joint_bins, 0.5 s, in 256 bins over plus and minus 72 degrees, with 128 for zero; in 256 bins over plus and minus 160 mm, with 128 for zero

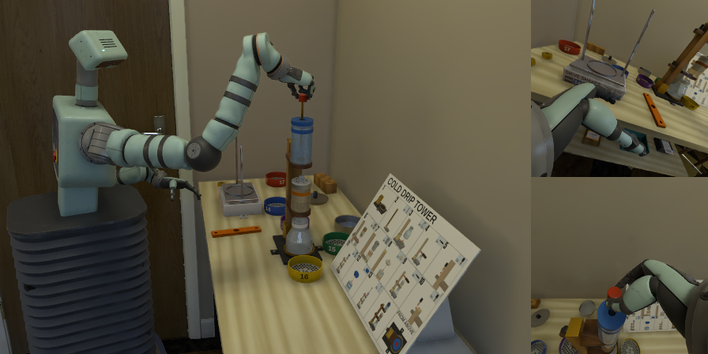R joints 73 69 5 79 103 -126 102, 560 -440 1291, 38 49 -78, 78 -62 -1, 10, tips 13 23 104, 13 53 105, 6 38 53. L joints -5 16 -36 133 27 -53 88, 334 -22 876, 8 -92 -39, -99 -13 11, 81, tips 13 10 103, 18 -89 104, 3 -90 105. Torso joints 235. Base. Camera -109 -1656 1570, 39 85 -35, 91 -42 0

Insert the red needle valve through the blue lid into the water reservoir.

111 126 136 139 124 135 127 0 128 128 128 128 128 128 128 128 128 128 128 128 128 128 128 128 255 128 128 128 128 128 128 128 128 128 128 128 128 128
